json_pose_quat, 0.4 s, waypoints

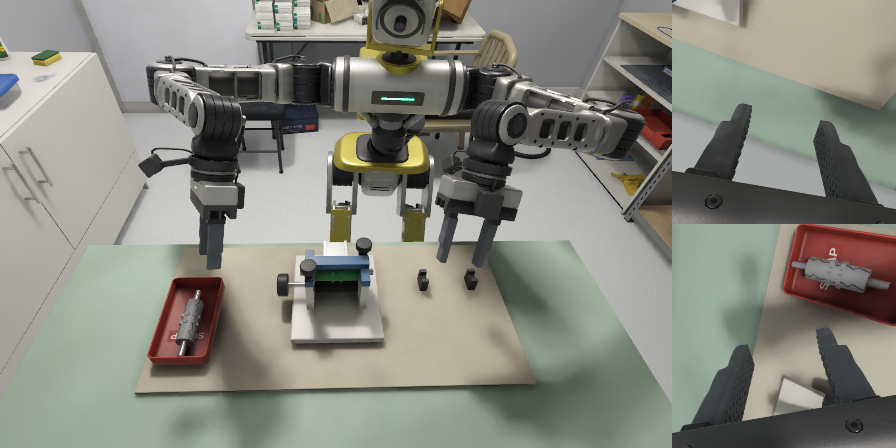R 548 -320 1038, 49 -10 -87, -78 -50 -38, 50. L 530 76 1036, 47 -14 -87, -5 98 -18, 50. Camera 931 -114 1498, -71 -2 -71, -4 100 2
{"right": {"position": [0.548, -0.320, 1.038], "rotation": [0.085, -0.832, 0.492, -0.242], "gripper": 0.050}, "left": {"position": [0.530, 0.076, 1.036], "rotation": [0.240, -0.045, 0.966, -0.083], "gripper": 0.050}}

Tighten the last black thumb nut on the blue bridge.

{"done": true}
